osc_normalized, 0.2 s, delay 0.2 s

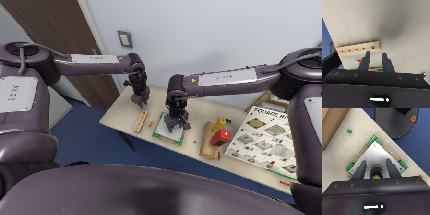R 387 -23 98, -10 -8 -99, -58 81 0, 52. L 513 190 99, 0 0 -100, 93 -37 0, 30. Base. Camera 128 13 640, 58 9 -81, 16 -99 0

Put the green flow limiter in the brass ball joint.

[0.005, -0.233, -0.072, -0.107, 0.118, 0.060, 0.05, 0.001, -0.003, 0.000, 0.000, 0.000, 0.000, 0.45, 0.000, 0.000, 0.000]
